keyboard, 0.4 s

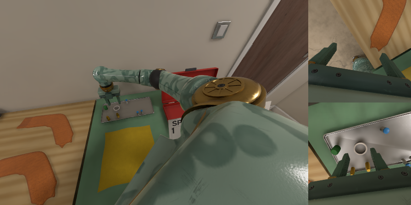R -258 495 444, 0 100 -1, 98 0 22, 53. L -464 410 -89, -22 97 14, 54 0 84, 110. Base. Head -57 48. Camera 1359, 0 74 67, 100 0 0

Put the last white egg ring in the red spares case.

R> d1 f15 s2
